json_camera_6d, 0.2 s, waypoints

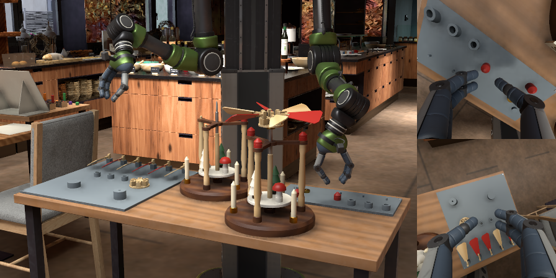R -324 -143 1833, -36 93 2, -73 -30 62, 30, tips 0 -24 145, 12 23 147, -12 23 146. L 384 121 1700, 12 97 22, -99 12 0, 29, tips 0 23 145, 12 -22 146, -12 -22 146. Base. Camera 539, -1 -98 -21
{"right": {"position": [-0.324, -0.143, 1.833], "rotation": [-0.582, -0.206, -0.787, -0.728, -0.300, 0.617], "gripper": 0.030, "thumb": [0.000, -0.024, 0.145], "index": [0.012, 0.023, 0.147], "middle": [-0.012, 0.023, 0.146]}, "left": {"position": [0.384, 0.121, 1.700], "rotation": [0.023, 0.221, -0.975, -0.992, 0.125, 0.005], "gripper": 0.029, "thumb": [0.000, 0.023, 0.145], "index": [0.012, -0.022, 0.146], "middle": [-0.012, -0.022, 0.146]}, "base": [0.000, 0.000, 0.000]}

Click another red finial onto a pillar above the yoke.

{"right": {"position": [-0.324, -0.143, 1.834], "rotation": [-0.582, -0.206, -0.787, -0.728, -0.300, 0.617], "gripper": 0.030, "thumb": [0.000, -0.024, 0.145], "index": [0.012, 0.023, 0.147], "middle": [-0.012, 0.023, 0.146]}, "left": {"position": [0.393, 0.140, 1.699], "rotation": [0.034, 0.209, -0.977, -0.991, 0.131, -0.007], "gripper": 0.029, "thumb": [0.000, 0.023, 0.145], "index": [0.012, -0.022, 0.147], "middle": [-0.012, -0.022, 0.147]}, "base": [0.000, 0.000, 0.001]}
